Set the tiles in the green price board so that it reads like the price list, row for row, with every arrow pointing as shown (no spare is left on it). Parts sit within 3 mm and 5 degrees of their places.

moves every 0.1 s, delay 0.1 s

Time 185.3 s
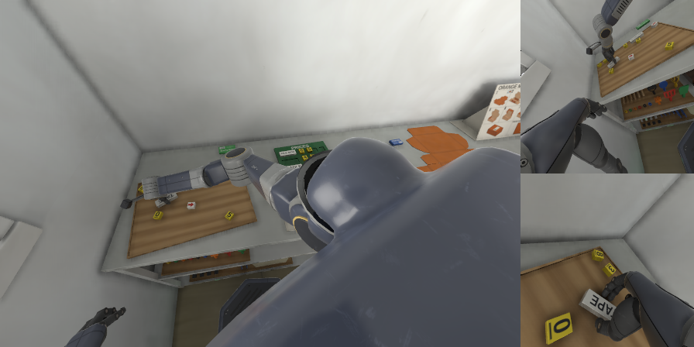C553 R397671348500600500440500580034t515523624i524571625m507571625r490540566l478539560e489596330 L421640235500600500546500411096t515512623i521394624m504394625r487393622l472396602e493625188 E453552

Rt502520494i498492497m499492497r500500497l501501498
Rt504533487i498485495m499487494l501500497
R501496500t504533487i498483495m500484494r500500497l501500497
R501492500t503533486i498481494m500483493r500500497l501500498
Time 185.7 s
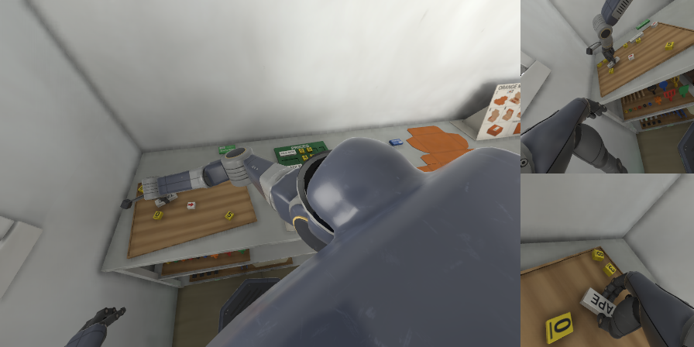C553 R397671348500600500440500580025t515528623i523568625m506568624r490540564l479539558e489596330 L421640235500600500546500411096t515512623i521394624m504394625r487393622l472396602e493625188 E453552

R501487499t503532487m499483493r500500497l501501498
R503482499500498500500t503530488i498483495m499484494r500500497l500500498e504491509
R515479500500491500500t503527490i498485496m499486495r500500497l500500498
R530480500500483500500t503524492i498488497m499488496l500500498
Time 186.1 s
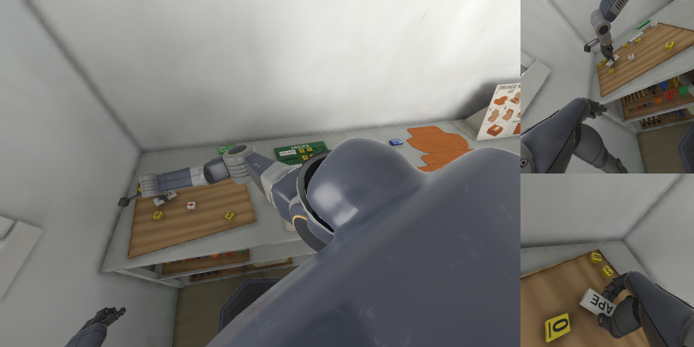C553 R398666348500600501439499579024t515528624i524567625m506567624r490540560l479540555e491594332 L421640235500600500546500411096t515512623i521394624m504394625r487393622l472396602e493625188 E453552

R543485500500476500500t502520493i499490497m499490496r500501498l500501498
R551490499499471500500t502517495i499491498m499491497r500501498l500501498e564495525
R554494498499470500500t502515496m500492498e564489520
R554495498500470500500i499492498r500501499l500501499e559483515
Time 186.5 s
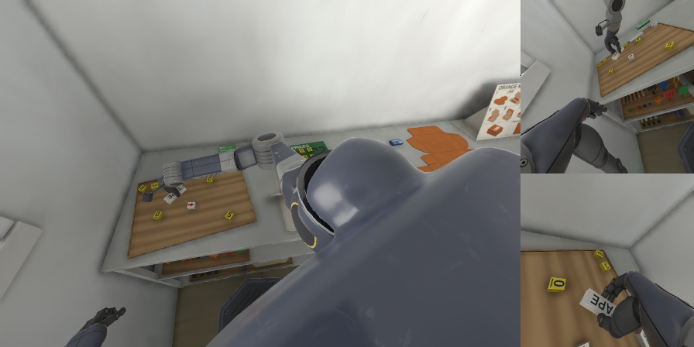C553 R414660348500600501416499555025t515528624i524567625m506568625r490540558l479540552e513592343 L421640235500600500546500411096t515512623i521394624m504394625r487393622l472396602e493625188 E453552

R551497498500470499500t501515496
R549499498499471499500t501516496r500501499l500501499
R547500499499472500500e538475504
R545500500499474500500t502517495i499492498m499492497r499502499e536487498
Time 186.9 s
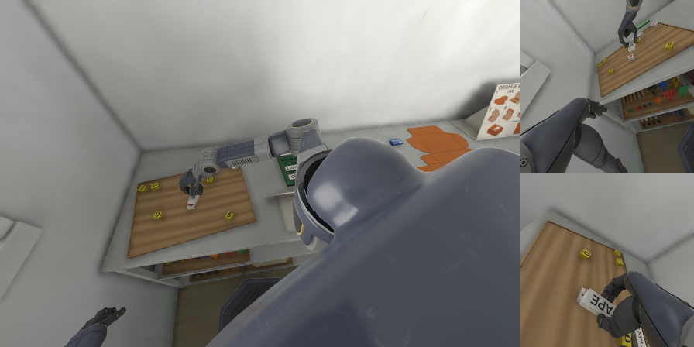C553 R436659347500600501401500514025t515527624i524567625m507567625r490541557l478541551e537584348 L421640235500600500546500411096t515512623i521394624m504394625r487393622l472396602e493625188 E453552

R546501500500474500500e537503491
R549503498500471500500e537513485
R551504499499469500500e533515483
R551505499499469500500e526512485
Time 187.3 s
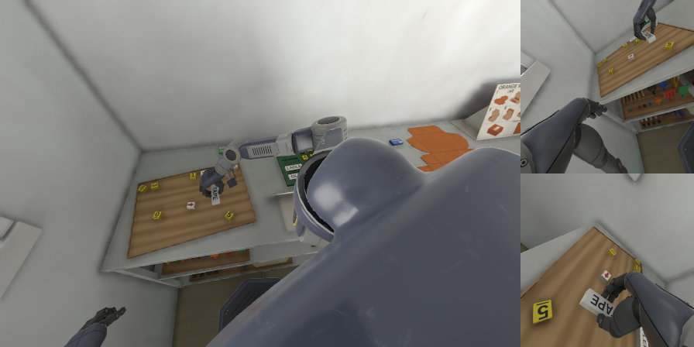C553 R457660347500600501404500473025t515527624i524567625m506567625r490543556l478542551e553583345 L421640235500600500546500411096t515512623i521394624m504394625r487393622l472396602e493625188 E453552

R546508498499472500500t501518495i499491498e518509488
R536512499500478500500e510507492
R523515499500486499500
R511517499
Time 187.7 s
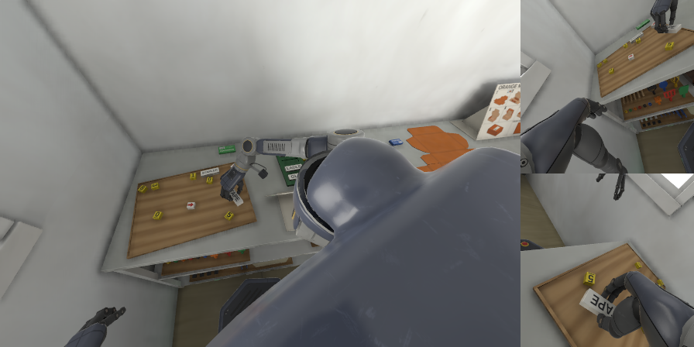C553 R476663346499600500422499438025t515527624i524567625m506567625r490543556l478542551e562587339 L420640235500600500546500411096t515512623i521394624m504394625r487393622l472396602e492625188 E453552

R503516499500498499500
R500512499
R500507499500500500500t501516495i499492497
R500504499
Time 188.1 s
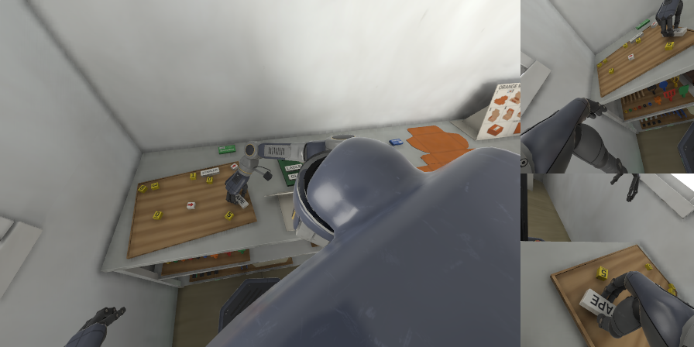C553 R479670346500600500426500433025t514527624i524567625m506567625r490543556l478542551e561591338 L421640235500600500546500411096t515512623i521394624m504394625r487393622l472396602e493625188 E453552

hold
Rt502519495i499491498m500491497
Rt502523493i499489497m500490496
Rt502524492
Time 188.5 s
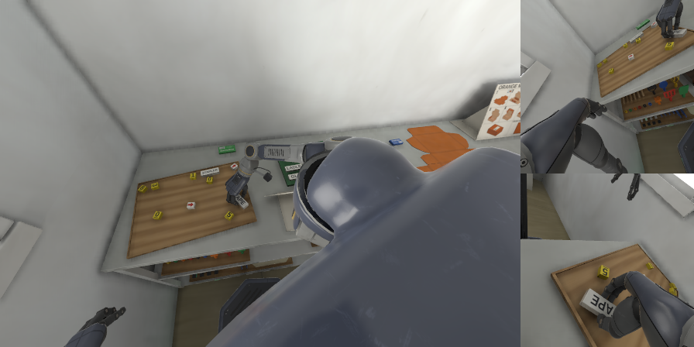C553 R479671346500600500425500433025t514527624i524567625m506567625r490543556l478542551e561592338 L421640235500600500546500411096t515512623i521394624m504394625r487393622l472396602e493625188 E453552

Rt502523493i498489497
Rt502521493
Ri498490497
Rt502520494m500491497
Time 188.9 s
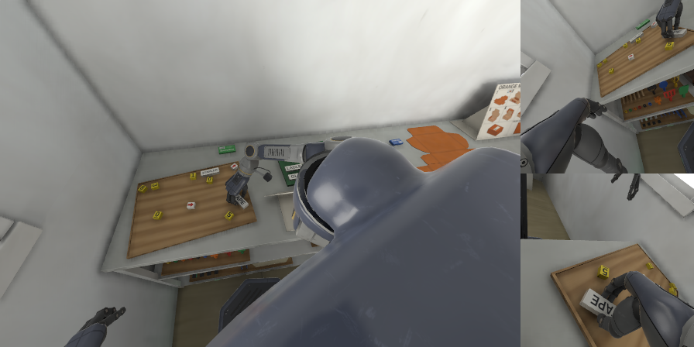C553 R479671346500600500425500433025t514528624i523567625m506567625r490543556l478542551e561592338 L421640235500600500546500411096t515512623i521394624m504394625r487393622l472396602e493625188 E453552

R499500498t502519494
hold
R500499499i499491498
hold
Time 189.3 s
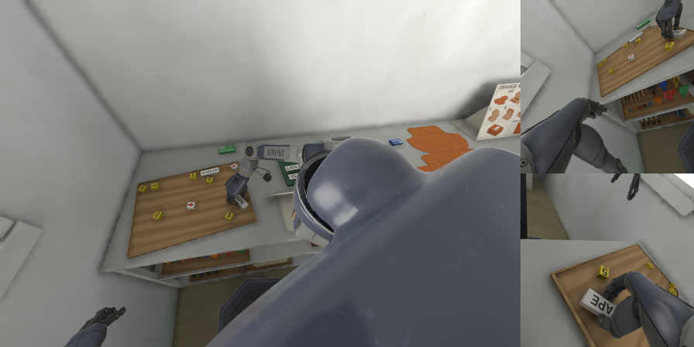C553 R479671346500600500425500433025t514528624i523567625m507567625r490543556l478542551e561592338 L421640235500600500546500411096t515512623i521394624m504394625r487393622l472396602e493625188 E453552

Rt501515496i499493498m499493497
Rt500506499i500497499m500497499
R500499499t500499500i500501500m500501500
Rt500498500i500502500m500502500
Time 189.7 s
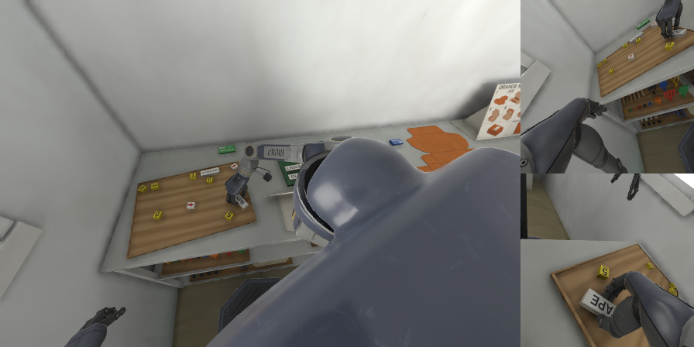C553 R479671346500600500425500433026t514527624i524568625m506568625r490543556l478542551e561592338 L421640235500600500546500411096t515512623i521394624m504394625r487393622l472396602e493625188 E453552

R500498499t500497500i500503500m500503500
R500497499t500496500i500504500m500504500
R500495499t500491500i500508500m500508500r500499502l500499501
R500484498t501492500r500498506l501498505e503490503
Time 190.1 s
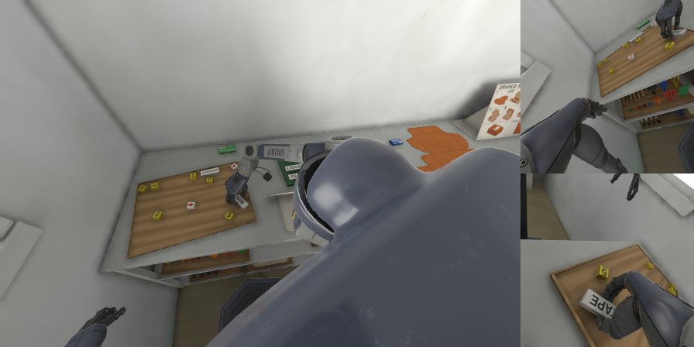C553 R479670346500600500425500433034t514523624i524572625m507572625r490543556l478542551e561591338 L421640235500600500546500411096t515512623i521394624m504394625r487393622l472396602e493625188 E453552

R500471498r500499504l500498504e506482505
R501457499r501497504l501499506e508476506
R500445499r501498504e510473505
R500439499l501500504e509469505
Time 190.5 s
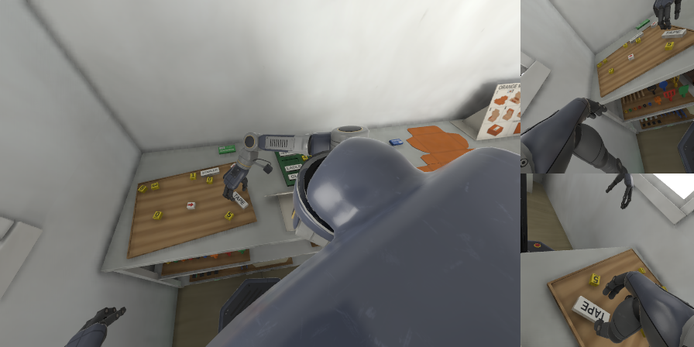C553 R479656346500600500425500433047t515516624i523577625m507578625r490540561l478539556e563584339 L421640235500600500546500411096t515512623i521394624m504394625r487393622l472396602e493625188 E453552

R500438498500501500500r500500502e508468504
R500439499500505500500r499500502e512467500
R500442499500511500500r499501501e512469497
R500459498500520501500r500501501e518474491
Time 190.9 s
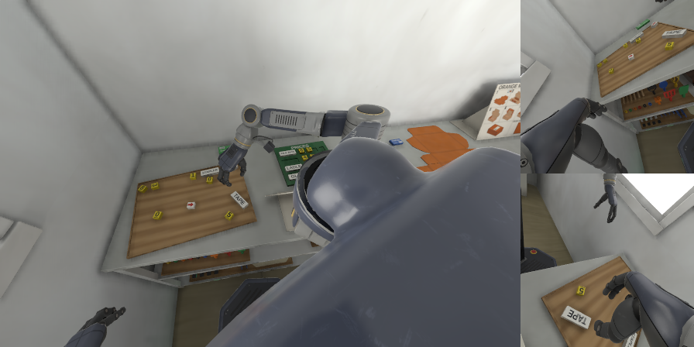C553 R479629346500600501422500438047t515516624i523577625m507578625r490539565l479539559e568570341 L421640235500600500546500411096t515512623i521394624m504394625r487393622l472396602e493625188 E453552

R500480498501528501500r500501501
R501493499501531501500
R500498499502532501500
R500499499502532500500e510470490
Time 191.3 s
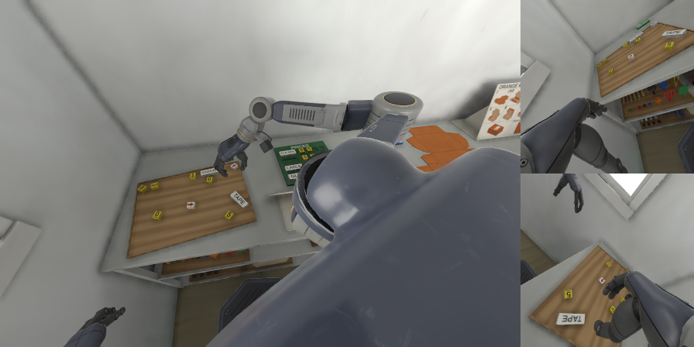C553 R479621347499600502403500474047t515516624i523577625m507578625r490540566l479540559e576560336 L421639235500600500546500411096t515512623i521394624m504394625r487393622l472396602e492625188 E453552

R500499498502532500500
R500500498502530500500
R499500497501528500500e494480501
R499499497501529500500e497503504
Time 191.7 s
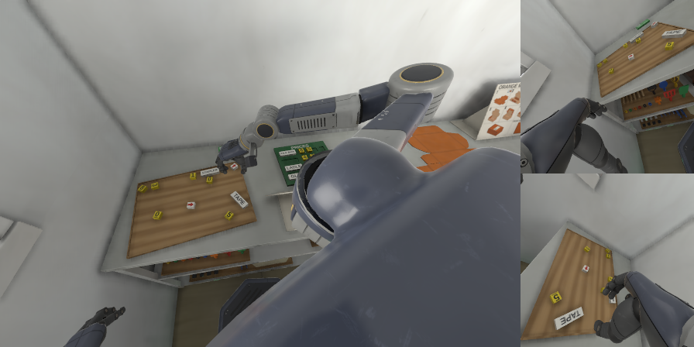C553 R479621347502600506402501519047t515516624i523577625m507578625r490540566l479540559e578546333 L420640236500600500546500411096t515512623i521394624m504394625r487393622l472396602e492625188 E453552

R499499499501531500500
R499499500502532499500
R499499500502532499500
R499499500502532499500
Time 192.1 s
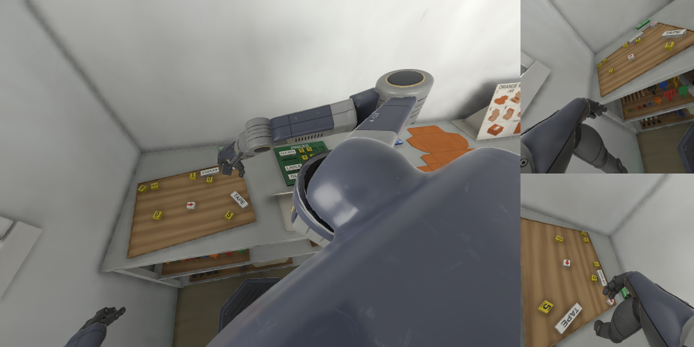C553 R479621346505600506420501561047t515516624i523577625m507578625r490540566l479540559e574550336 L420640236500600500546500411096t515512623i521394624m504394625r487393622l472396602e492625188 E453552

R499499500502532499500e464511522
R499499499501533498500
R500499499501532498500
R500500499501532498500e456501517
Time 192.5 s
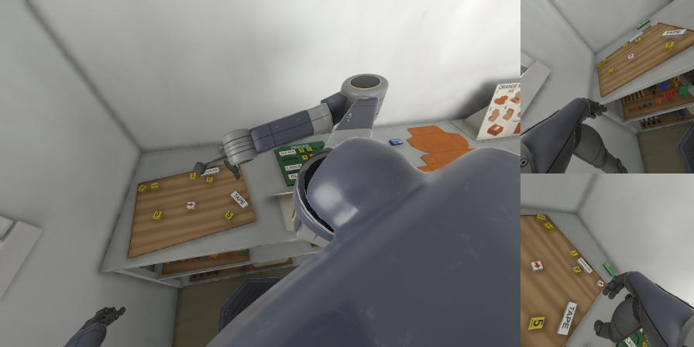C553 R478621346509600504458500591047t515516624i523577625m507578625r490540566l479540559e561555345 L420640236500600500546500411096t515512623i521394624m504394625r487393622l472396602e492625188 E453552

R500500499500532498500e456498513
R500500499500532497500e457492510
R500500499500532497500e458482506
R500499500500532498500e461473501
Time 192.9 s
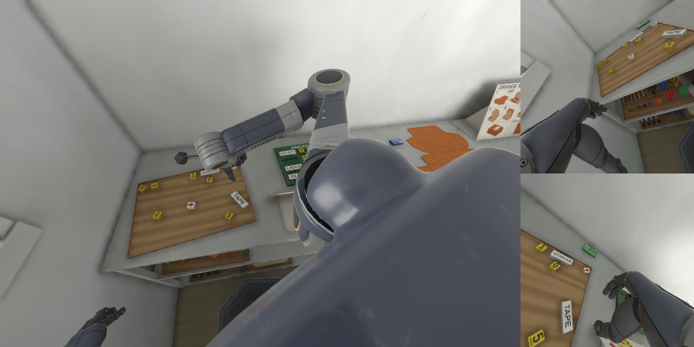C553 R479621346513599499504500600047t515516624i523577625m507578625r490540566l479540559e543555351 L421640235500600500546500411096t515512623i521394624m504394625r487393622l472396602e493625188 E453552

R500499499500531498500e465472498
R500500499499531498500e472484498
R500502500499532499500
R501516500499529499500e484516502
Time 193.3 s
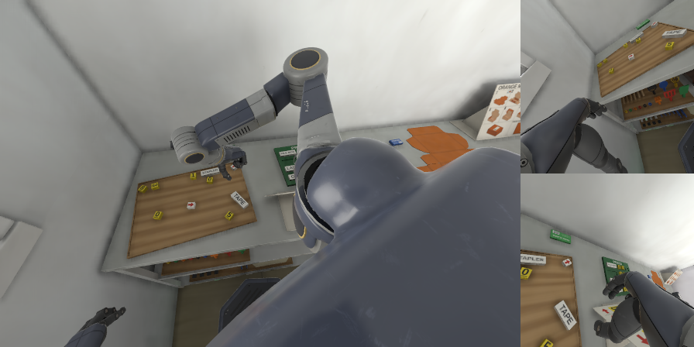C553 R479621346514599492550500587047t515516624i523577625m507578625r490540566l479540559e528546351 L421640236500600500546500411096t515512623i521394624m504394625r487393622l472396602e493625188 E453552

R501536500499523499500e483527502
R501551500500515499500e486536502
R500558499e488537500 Le498502501
R500560499500501500500e487535498
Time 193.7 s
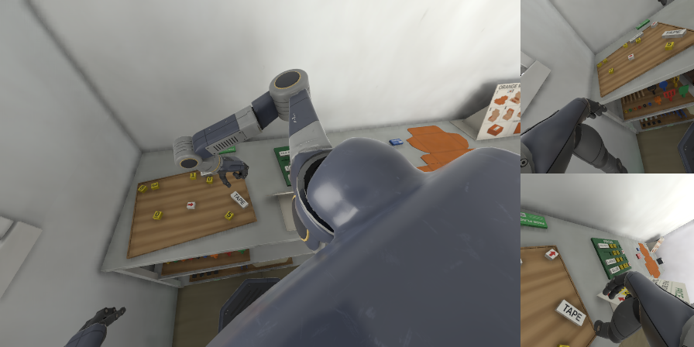C553 R479638346512598487574500568047t515516624i523577625m507578625r490540566l479540559e521556352 L421640235500600500546500411096t515512623i521394624m504394625r487393622l472396602e493625188 E453552

R501559499e488535496
R501550499e490531495
R500538499e492524495
R500523499e496513497
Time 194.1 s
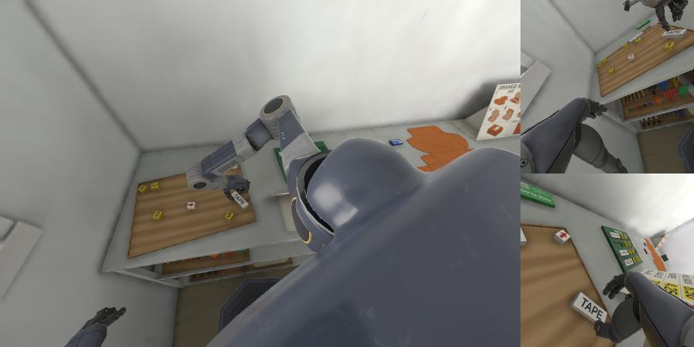C553 R479662346512598487574500568047t515516624i523577625m507578625r490540566l479540559e516571351 L421640235500600500546500411096t515512623i521394624m504394625r487393622l472396602e493625188 E453552

R500511499
R500503499
hold
hold
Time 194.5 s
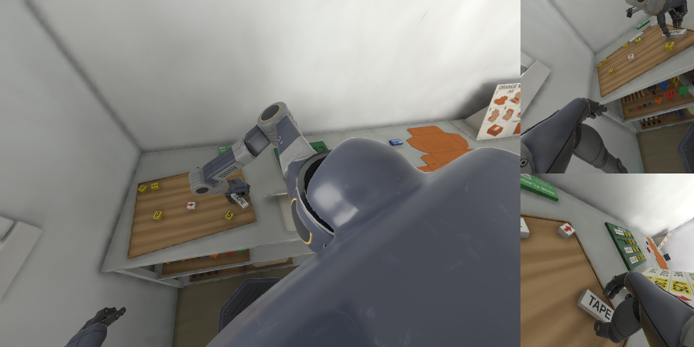C553 R479667346512598487574500568047t515516624i523577625m507578625r490540566l479540559e515575350 L421640235500600500546500411096t515512623i521394624m504394625r487393622l472396602e493625188 E453552

hold
R501506500t500505500i500496500m500495500
R501512500500499500500t500512500i500489500m500488500
R500509499i500489500
R500503499t501508499i500497500m500497499r500500499
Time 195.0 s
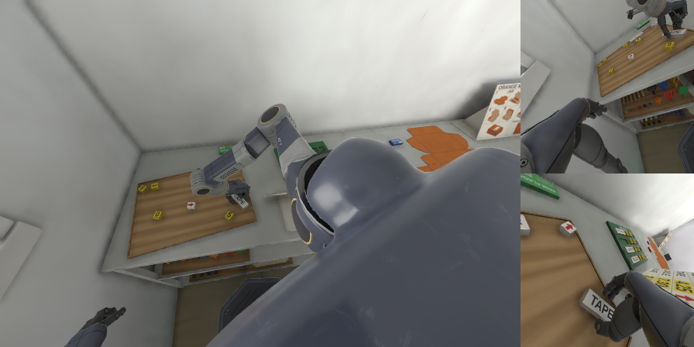C553 R479670346512598487573500568038t515520624i524573625m507573625r490540566l479540559e515577349 L421640235500600500546500411096t515512623i521394624m504394625r487393622l472396602e493625188 E453552

Rt500498500i500498500m499500500r500500501
Rt501511497i499494498m500494498r500500499l500500499
R501497500t502524492i498486496m499486495r500500497l500500497
R501493500t504536485i498482494m499482493
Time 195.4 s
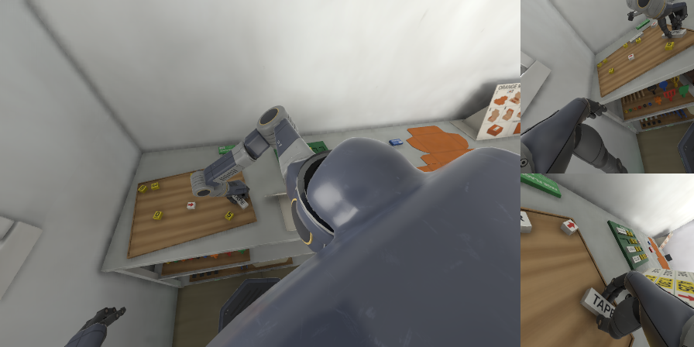C553 R479671346512598487573500568026t515526624i523567625m506567625r490540566l479540559e514578349 L421640235500600500546500411096t515512623i521394624m504394625r487393622l472396602e493625188 E453552

R500487499t504534486r500500497
R502482500r500500497l501501498
R511480509500495500500t503532488m500484494l501501498e514481506
R522480519500490500500t502529489i498485495m500486494r500500497l501501498e524476507
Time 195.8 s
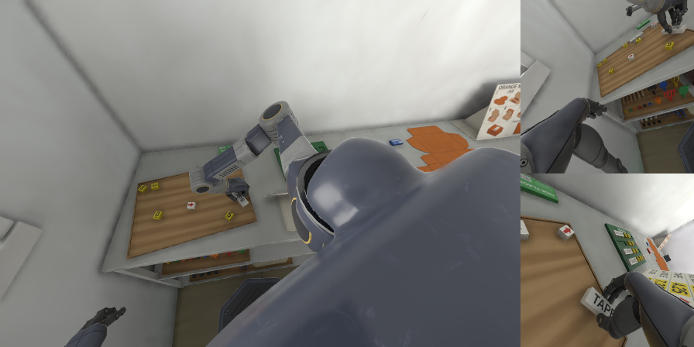C553 R480665347512598487572500569024t515528623i523567625m505566625r490540561l479540556e516575350 L421640235500600500546500411096t515512623i521394624m504394625r487393622l472396602e493625188 E453552

R532485529500485500500t502525491i499487496m500488495r500500497l500500498e536472507
R539490535500482500500t501521493i499490497m500490496l500500498e542473504 Le499501500
R542493537500481500500t501518495i499491498m500491497r500501498l500500498e551481499
R542495537500481500500t501516495i499492498m500492497r500501498l500501498e556487495
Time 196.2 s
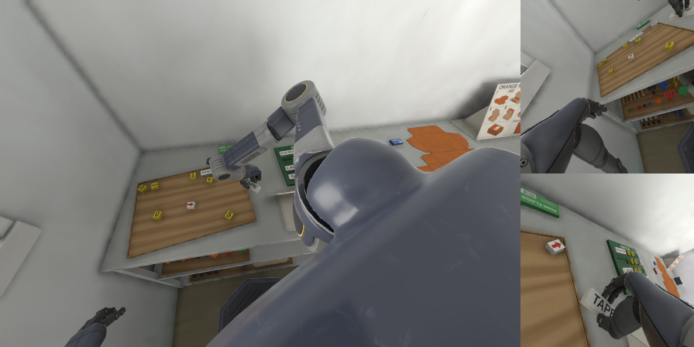C553 R494659361515598490554500584025t515527624i524567625m506567625r490540558l479541553e530564352 L421640235500600500546500411096t515512623i521394624m504394625r487393622l472396602e493626188 E453552

R542498536500481500500t501515496e560496489
R541498537501481500500t501514496i499493498r500501499e561502482 Le498502500
R541498537501481500500t501519495i499491498m500491497e559503477
R541500537501481500500t501522493i499490497m499490496r499502499e551501475
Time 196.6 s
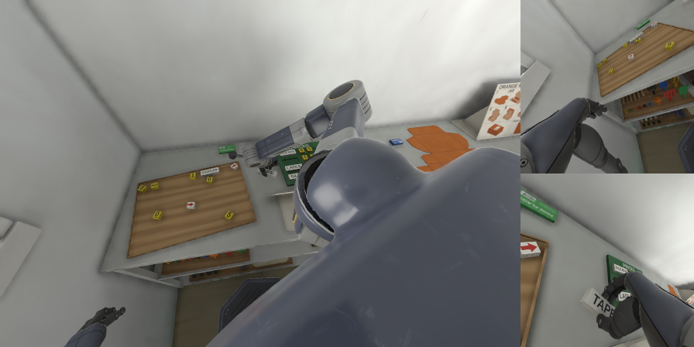C553 R512658377517598495528501596025t515527624i523567625m506567625r490541557l478542551e556561347 L421640235500600500546500411096t515512623i521394624m504394625r487393622l472396602e492625188 E453552

R541502537501481501500t502523493i499489497m499489496e543504474
R541503537500480500500e539505473
R540505536500481500500e528506478
R538508534501482501500t502522493e516499487
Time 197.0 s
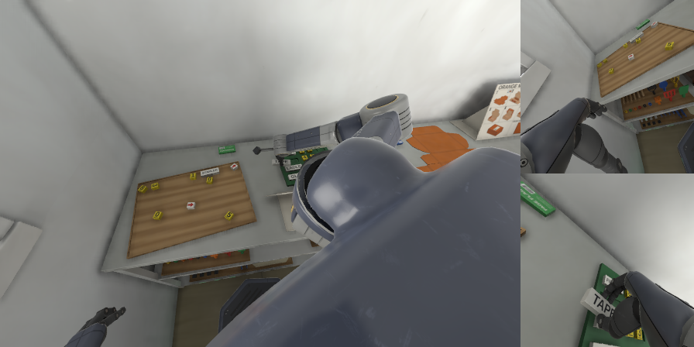C553 R530660394518598499499501600025t515527624i524566625m506567625r490543556l478542551e575562336 L420640235500600500546500411096t515512623i521394624m504394625r487393622l472396602e492625188 E453552

R530510527501486501500e507501493 Le500501500
R521511519501490500500e504510496
R511511509t502521493i499490497e504514495
R503510502m500490496
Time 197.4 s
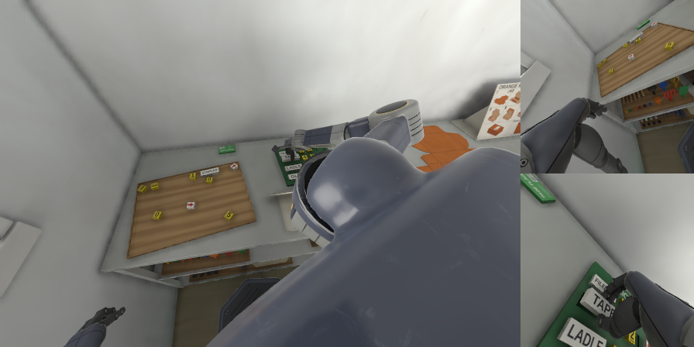C553 R542665405517598503480500598025t515527624i524566625m506566625r490543556l478542551e580563332 L420640235500600500546500411096t515512623i521394624m504394625r487393622l472396602e492625188 E453552

R499506499500500500500t502520494
R499503498
R500501499
hold
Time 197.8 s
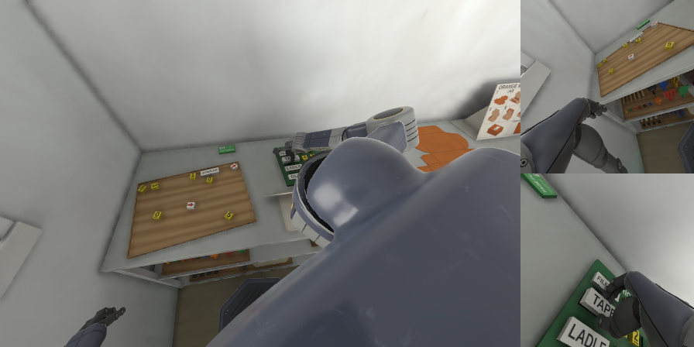C553 R542668405517598503480501598025t515527624i524566625m506567625r490543556l478542551e580567332 L420640235500600500546500411096t515512623i521394624m504394625r487393622l472396602e492625188 E453552

hold
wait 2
R500500499
R500502499
R500504499
